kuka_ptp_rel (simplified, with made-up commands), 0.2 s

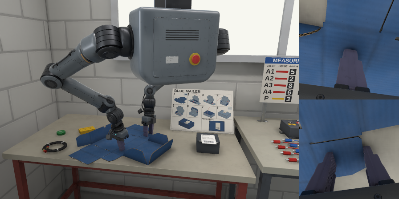R joints 73 10 -122 75 -50 -5 -58, 434 -56 14, -4 6 -100, 57 -82 -7, 46. L joints 58 44 -116 112 -35 -38 85, 286 154 17, 11 -17 -98, 82 57 0, 0. Torso joints 572. Base. Camera -825 394 599, 91 -33 -26, -34 -94 0

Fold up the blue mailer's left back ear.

R: PTP_REL {A1 0.81, A2 0.20, A3 0.67, A4 1.82, A5 -1.00, A6 -0.50, A7 1.18}
R: GRIP(44.7)
L: PTP_REL {A1 -0.02, A2 0.09, A3 -0.03, A4 0.06, A5 0.03, A6 -0.02, A7 -0.05}
